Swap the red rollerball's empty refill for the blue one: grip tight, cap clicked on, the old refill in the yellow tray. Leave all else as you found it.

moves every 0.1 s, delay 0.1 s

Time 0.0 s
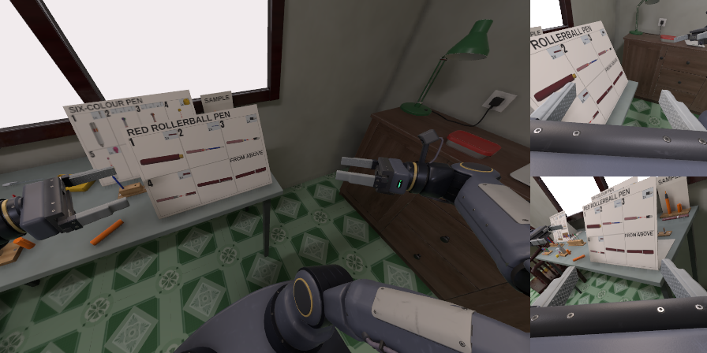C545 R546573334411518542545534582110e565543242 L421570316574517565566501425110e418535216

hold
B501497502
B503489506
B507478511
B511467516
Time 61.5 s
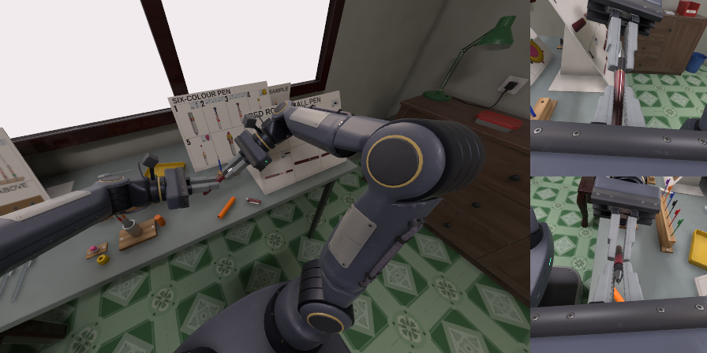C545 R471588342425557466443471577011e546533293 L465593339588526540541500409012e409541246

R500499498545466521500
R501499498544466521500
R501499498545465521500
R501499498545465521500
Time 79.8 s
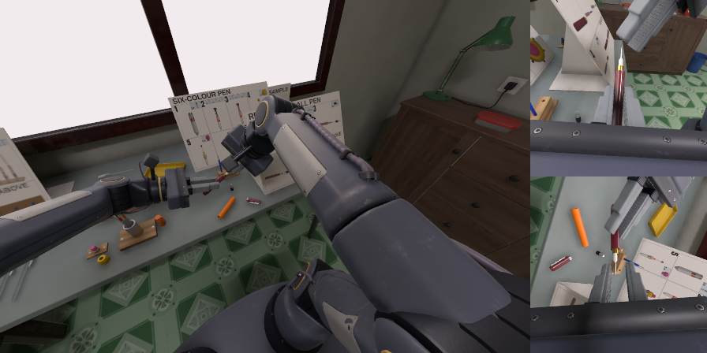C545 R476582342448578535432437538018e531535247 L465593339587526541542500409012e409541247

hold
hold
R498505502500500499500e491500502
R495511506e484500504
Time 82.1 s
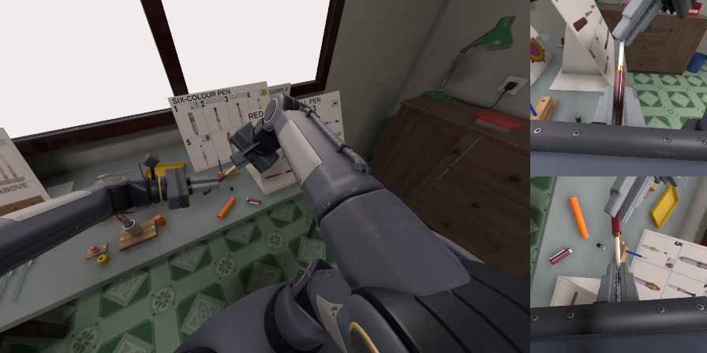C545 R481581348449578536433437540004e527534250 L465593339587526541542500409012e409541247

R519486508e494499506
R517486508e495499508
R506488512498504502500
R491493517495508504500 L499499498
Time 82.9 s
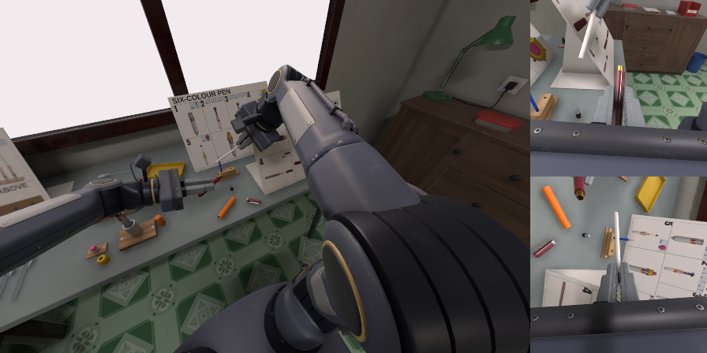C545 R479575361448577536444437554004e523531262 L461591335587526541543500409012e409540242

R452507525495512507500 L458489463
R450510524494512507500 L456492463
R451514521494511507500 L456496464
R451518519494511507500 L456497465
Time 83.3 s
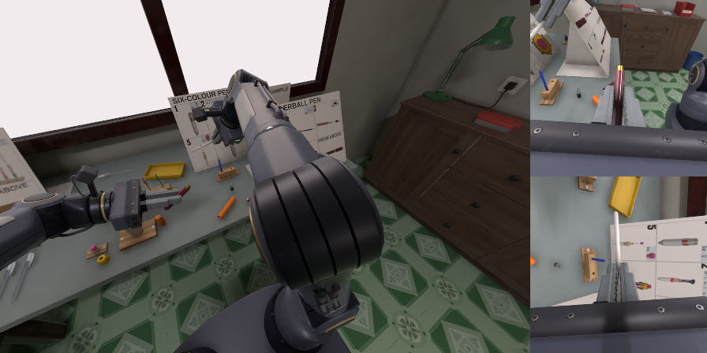C545 R457578372448576538461439569004e508534274 L443587320587526542543500410012e411537228

R451522516493512507500 L461497468
R452525513493512507500e460522514 L470498475
R453526511494511507500e462524512 L484499486
R454527511494511507500e465525513
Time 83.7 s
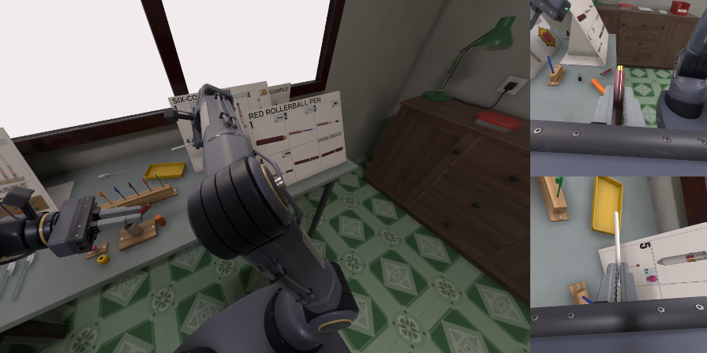C545 R436588379447575539479444580004e491542282 L427586307587526541543500410012e412537222

R454529511494511508500e467526513
R456532509494511508500
R458535508493511507500
R462535508494511507500
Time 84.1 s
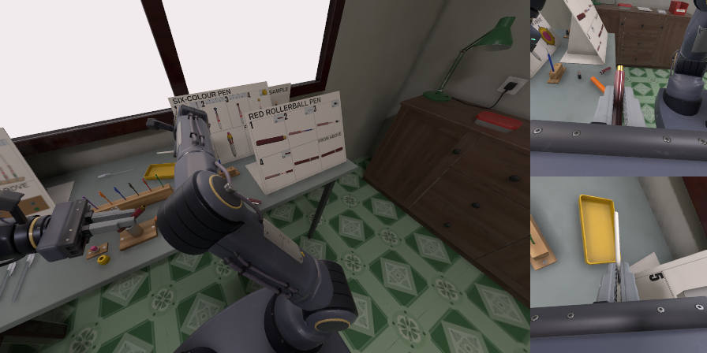C545 R417601384446574540498451587004e477553287 L426586306587526541542500409012e412537222

R470530506495509506500
R478523503496506505500
R490512501
R497504500500501501500
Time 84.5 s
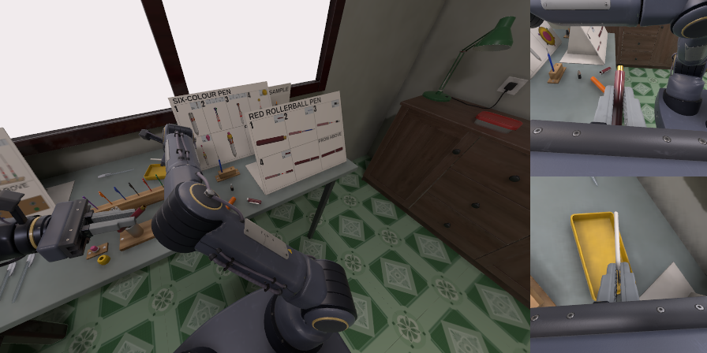C545 R403613387445573541514459590004e469563292 L426586306587526541542500409012e412537222

hold
hold
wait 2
L502499500
L502499501
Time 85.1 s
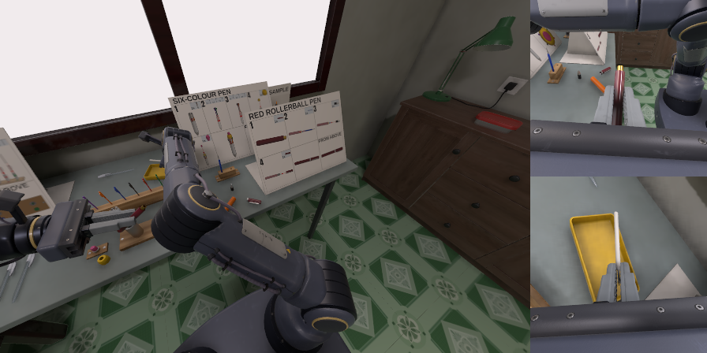C545 R402615387445572542515459590004e468564292 L426586306587526541542500409012e412537222

hold
hold
hold
R501509500
R501518500
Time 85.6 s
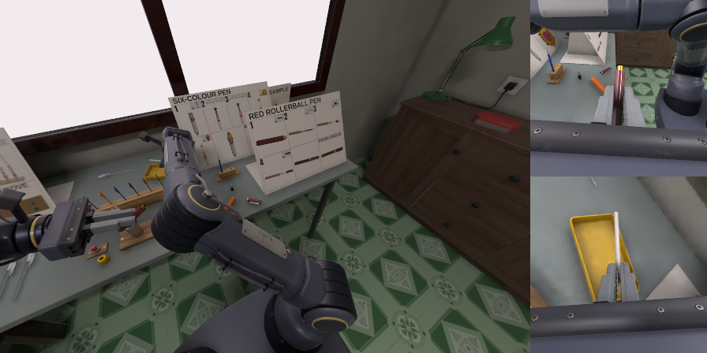C545 R402615387445572542515459590004e468564292 L426586307588526541542500409012e412537222

R501523500e495508502
R501521499500499500500e495508502
R502516500
R502508500500500500514
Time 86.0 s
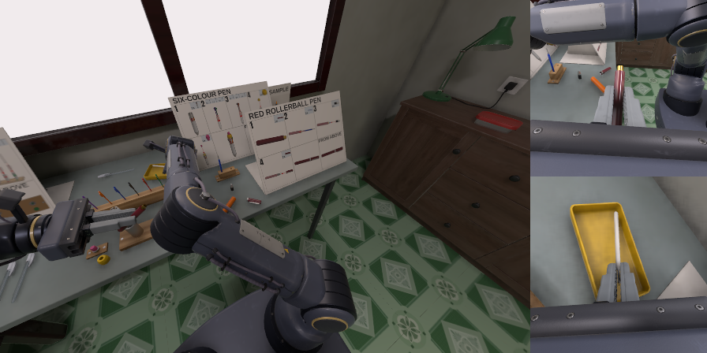C545 R402623387445573541514459590004e467566293 L426586307587526541542500409012e412537222

R501503500500500500510
R501500499
hold
hold
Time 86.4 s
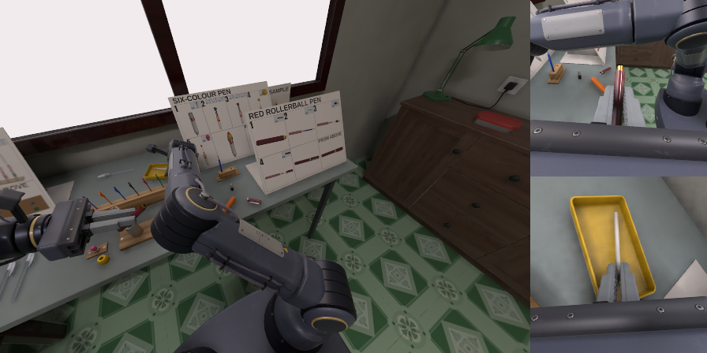C545 R402626387445573541514459590011e466567293 L426586307587526541542500409012e412537222

hold
hold
hold
R501491500
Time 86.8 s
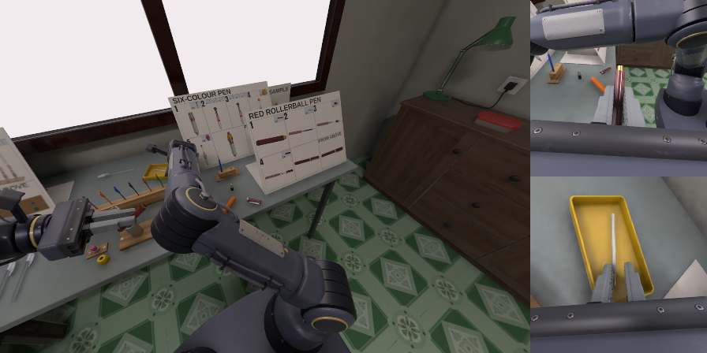C545 R402626387445573541514459590014e466567293 L426586307587526541542500409012e412537222

R502481499501499499505
R506473495507491494500
R512469490514482489500
R520466482519475484500
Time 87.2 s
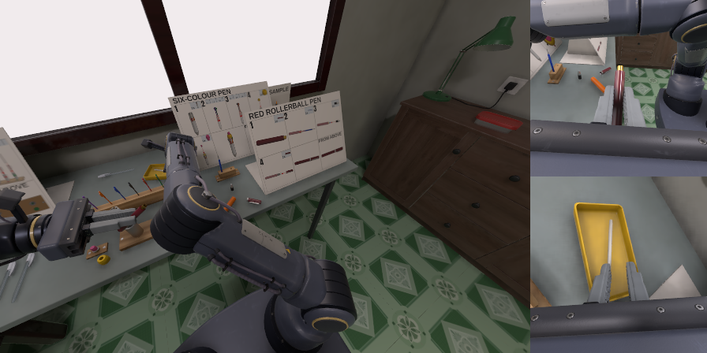C545 R404618386446573542503452588019e468564292 L426586307588526541542500409012e412537222

R526463477522471481500e520473474
R532464475524469480500e524471473
R536470476524468479500 L504500501
R542478480523468478500 L514500509
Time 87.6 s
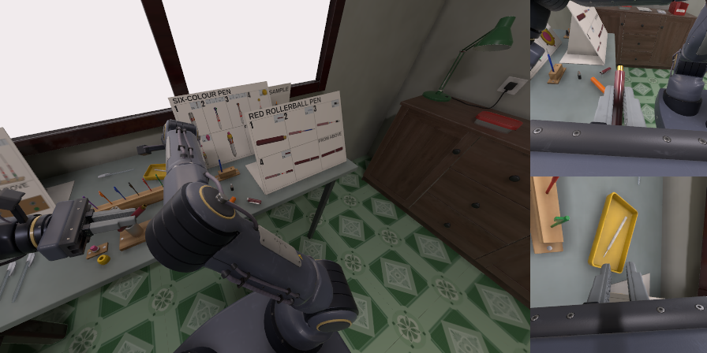C545 R415603377448573543455433559019e477552282 L426586307588526541542500409012e412537222

R546486484523468478500 L527500519
R551493488522468479500 L538501528
R555497490522468478500 L545502533
R554500493522469478500 L546503535
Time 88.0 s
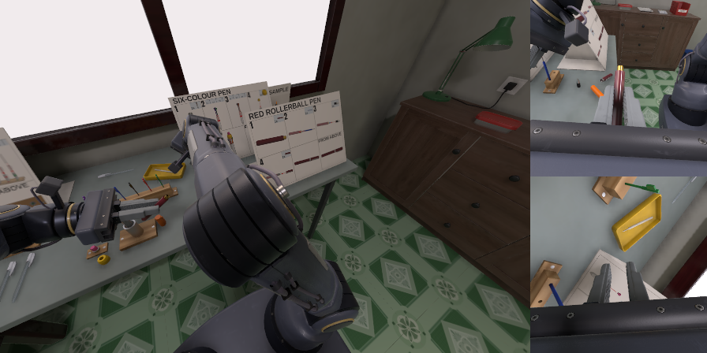C545 R435598370450575544418443505019e494540275 L438587316588526540542500409012e411537225

R550502496521469478500e544485500 L545505535
R543506506521468478500 L545509537
R533510517520469478500 L542511536
R520511523517474482500 L533511530
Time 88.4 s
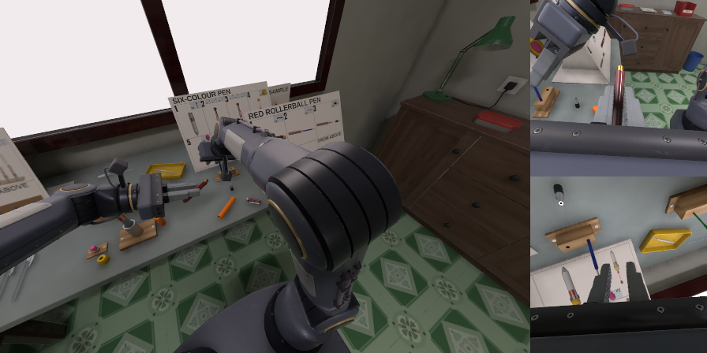C545 R454600371453576545416477451019e514532276 L457590332588526540542500409012e409538236

R510509522512481486500 L524509521
R504505513507490492500 L512505511
L504501503
hold
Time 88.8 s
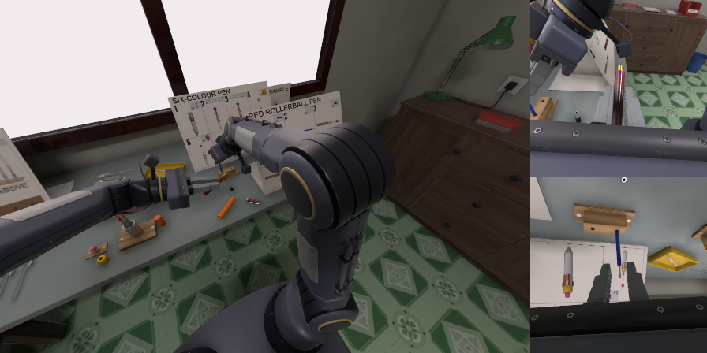C545 R458603378455577546428500430019e518532285 L465593339588526541542500409012e409541246

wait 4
L500500499
hold
hold
hold
R497504503
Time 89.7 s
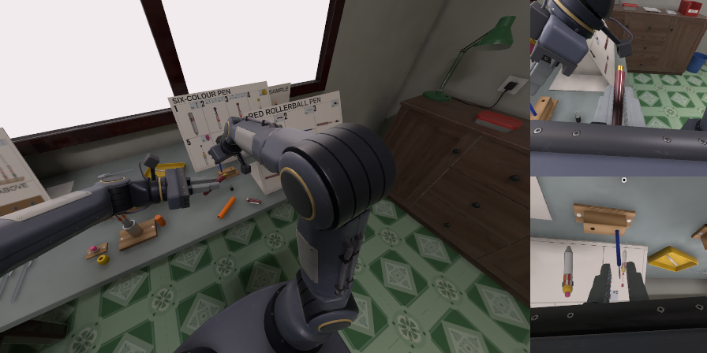C545 R458603378455577546428500431019e518532285 L465593339587526541542500409012e409541246

R494509507
R492511509
R492510507500499501500
R494508505
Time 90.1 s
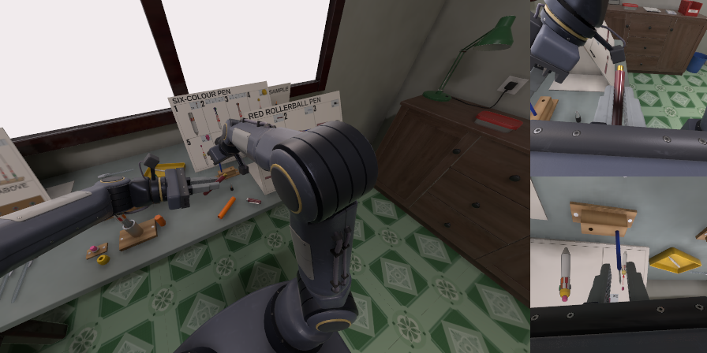C545 R456606381456577546428500431019e514533288 L465593339587526541542500409012e409541246

R496506504500500500500
hold
hold
hold
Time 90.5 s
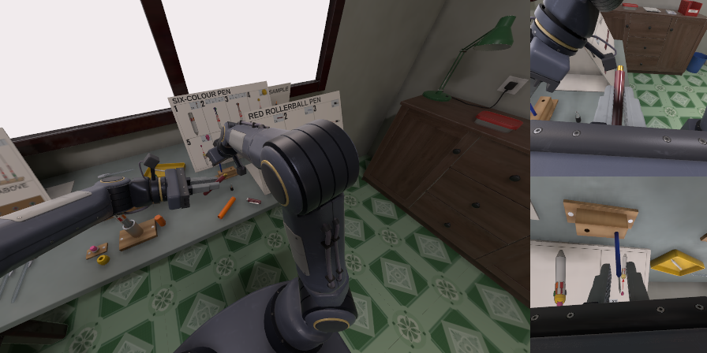C545 R454609383455577546428500430019e512534291 L465593339587526541542500409012e409541246

R501500499500500500480
hold
hold
hold
hold
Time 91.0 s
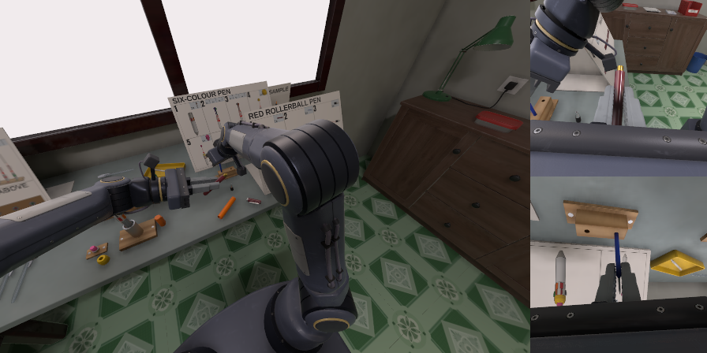C545 R454610383455577546428500430005e512534291 L465593339587526541542500409012e409541246

hold
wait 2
R500490500
R500481500
R501476499e500498492
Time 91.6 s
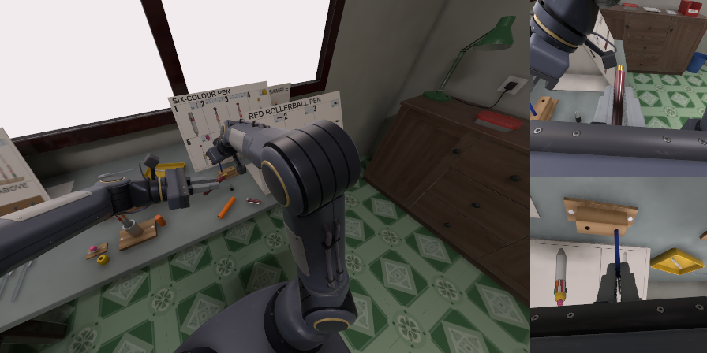C545 R454607383455577546428500430005e512534290 L465593339587526541542500409012e409541246

R502476497499501501500e500498492
R505471490493508506500
R509469482487515512500
R512473477486516512500
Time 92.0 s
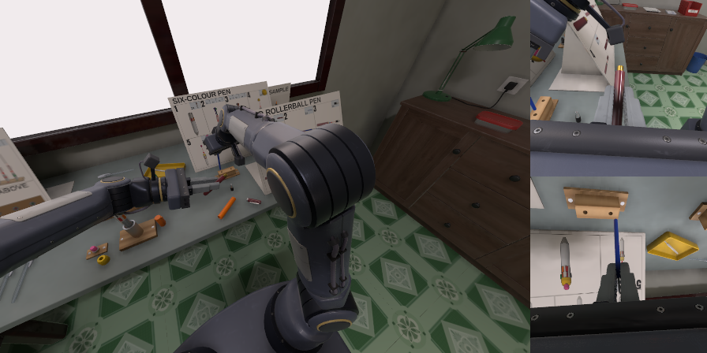C545 R455596380454577544423491437005e514533286 L465593339588526541542500409012e409541246

R514479475487515511500
R521479472485518512500
R530477469482521514500e527497473
R539477469479523515500e528499472
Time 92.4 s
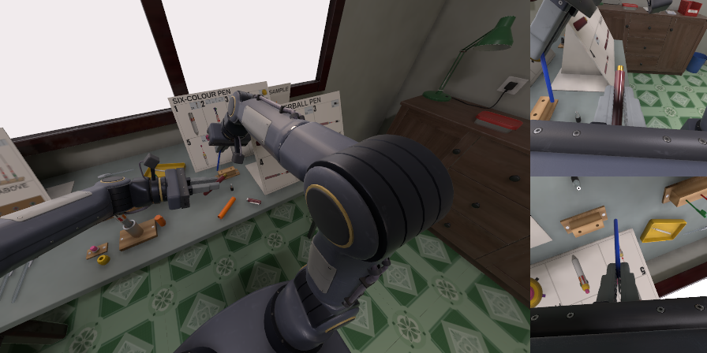C545 R463586369450577540414464463005e523530277 L465593339588526541542500409012e409541246

R544480473478523514500e521501473
R548482475476524514500e511502473
R547483476476525514500
R534489478478523512500
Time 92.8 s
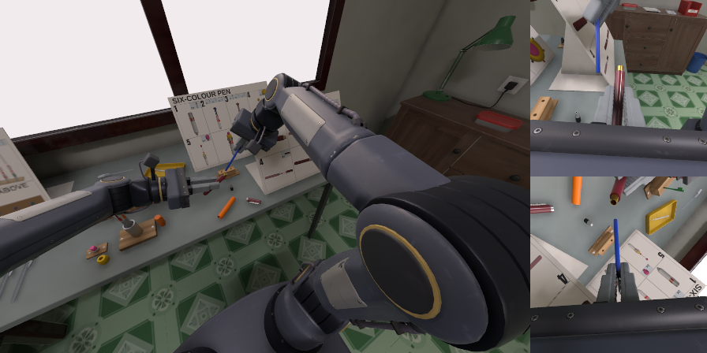C545 R481577358446578532420441509004e533531265 L465593339588526541542500409012e409541247

R519496481481519510500
R505503487488512506500
R497505493
R496503496
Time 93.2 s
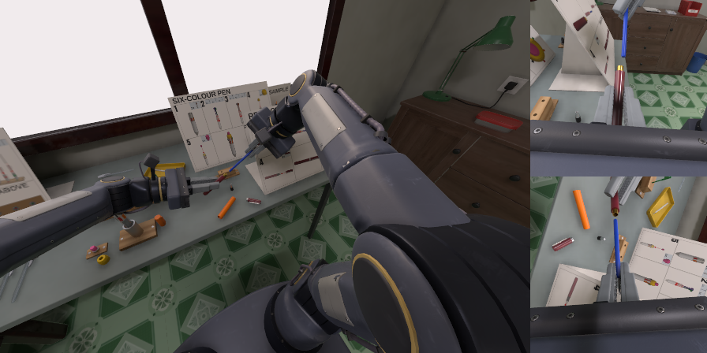C545 R488576351443578528433437540004e529532258 L465593339587526541542500409012e409541247

R499501498
hold
hold
R498501500
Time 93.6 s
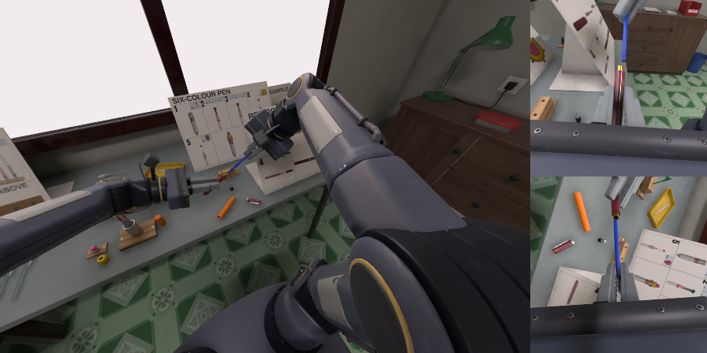C545 R487577351443578528433437540004e528532257 L465593339587526541542500409012e409541247

R496503500
R494505499
R494505497501501500500
R496503497
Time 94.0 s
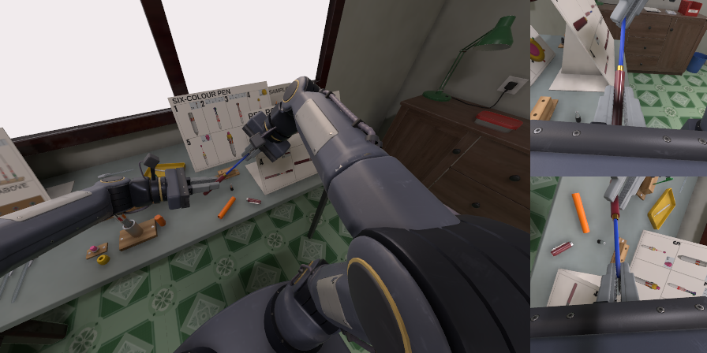C545 R485579351444578528433437540004e528532257 L465593339587526541542500409012e409541247

R499500498500500500500
hold
hold
R494504496
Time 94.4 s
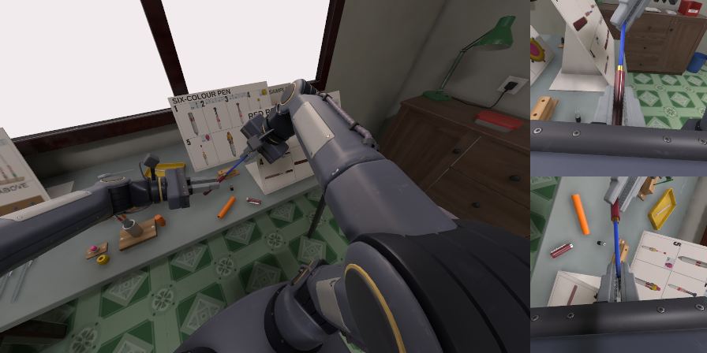C545 R484579351444578528433437540004e527532256 L465593339587526541542500409012e409541247

R487509493
R484512492
R485512492
R485512492e499501496
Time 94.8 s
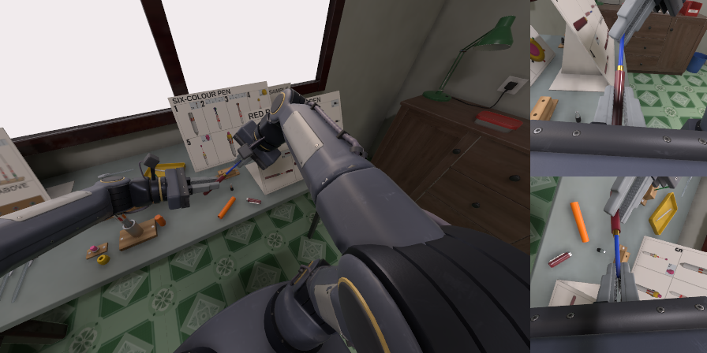C545 R479583348444578528433437540005e526532255 L465593339587526541542500409012e409541247

R486510492
R490507494
R494504496500500500514
R497502497
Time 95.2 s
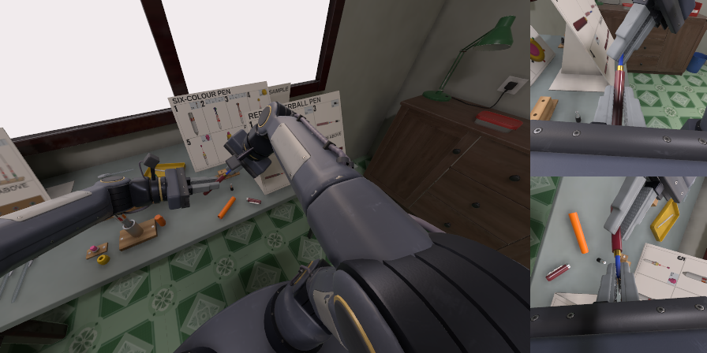C545 R474587346444578528433437540004e525533254 L465593339587526541542500409012e409541247

hold
hold
hold
hold
R505493498
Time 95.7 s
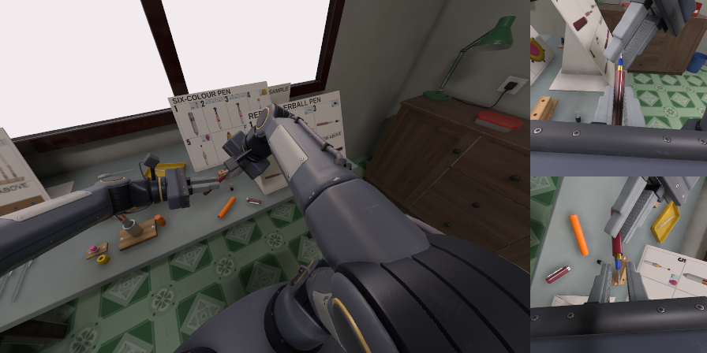C545 R473588345444578528433437540018e525533253 L465593339587526541542500409012e409541247

R510487496501498499505
R514484495503487493500
R517484497505476487500
R517485501505472486500
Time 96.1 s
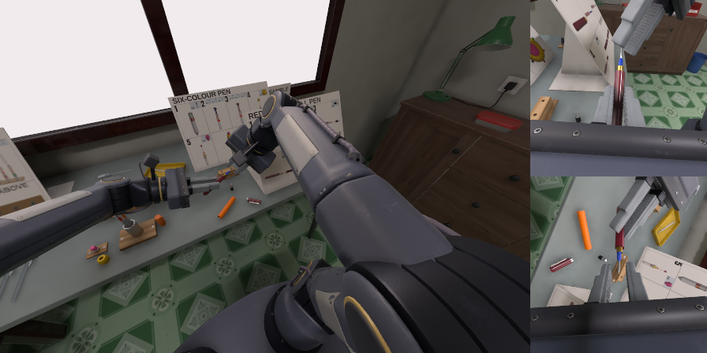C545 R477582344446581523424441529018e527533253 L465593339587526541542500409012e409541247

R515488503505471487500
R508494508505469486500
R500500511506467485500
R492505514507469486500
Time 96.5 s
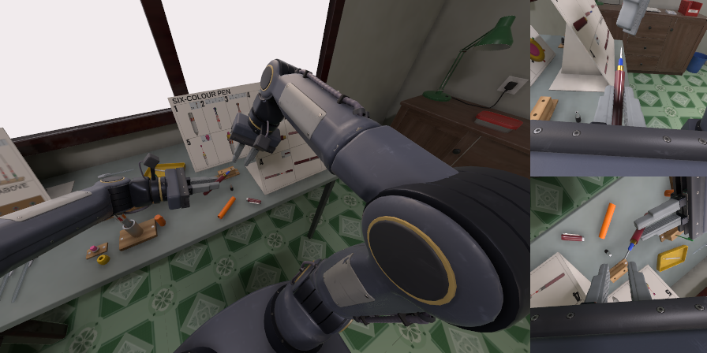C545 R482579347457590508410458487023e535530267 L465593339587526541542500409012e409541247

R486509514507473487500e473500526
R480513514507476488500e456502517
R475518516506474487500e449506519
R470523521506468485500e442512527
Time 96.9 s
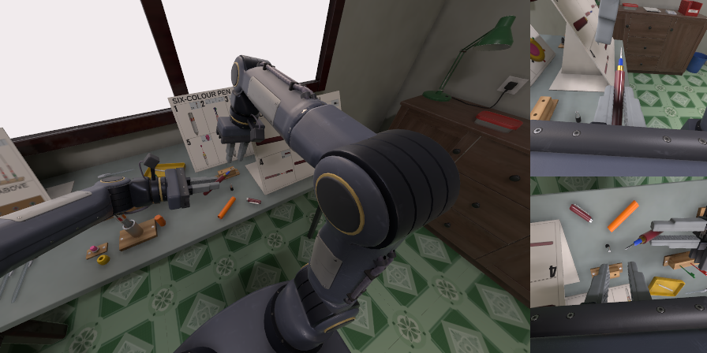C545 R475584353474596503417479448023e526530280 L465593339587526541542500409012e409541246

R470532524504465484500
R475541522502467485500
R488546515501476489500
R501551507501485494500
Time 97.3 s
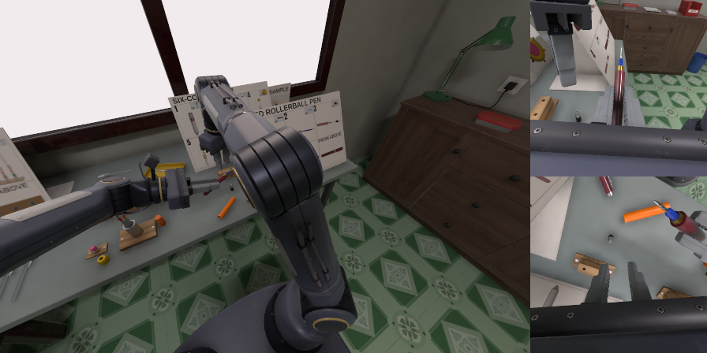C545 R464599363496600499449498414023e504537292 L465593339587526541542500409012e409541246

R509547502501493498500e492505503
R511537499e495503500
R507523498501500500500
R504509499
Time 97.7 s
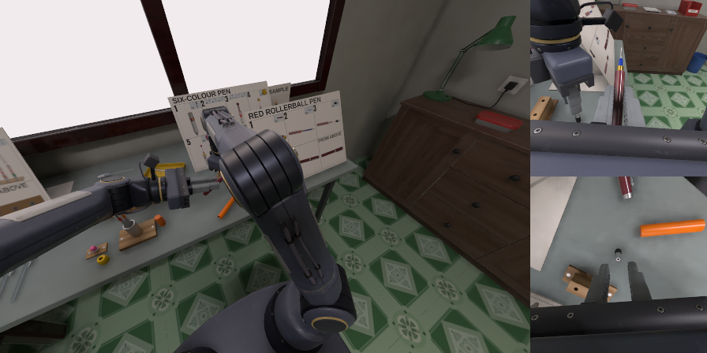C545 R467617364500600500458500409023e499540294 L465593339587526541542500409012e409541246

hold
R501499499500500500500
hold
R500504499
R500512499
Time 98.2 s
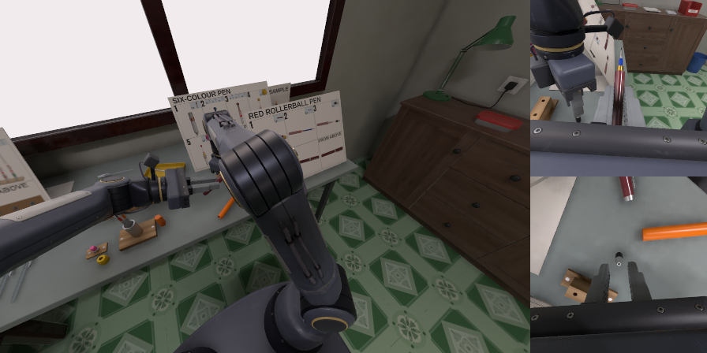C545 R467619364500600500458500409023e499540294 L465593339587526541542500409012e409541246

R501518500
R501520500
R501517499
R501512499
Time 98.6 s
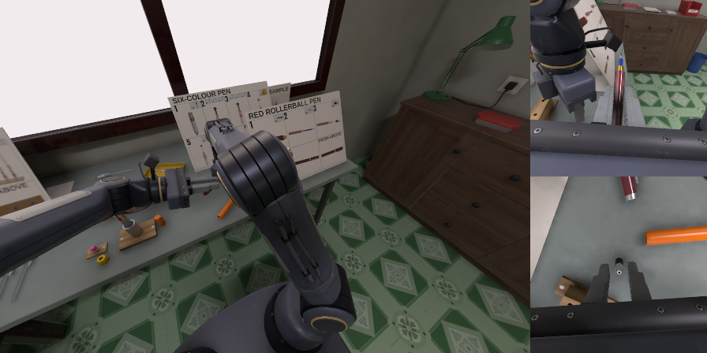C545 R467626364500600500458500409023e497541296 L465593339587526541542500409012e409541246

R501507499
hold
hold
R500499500500499500476
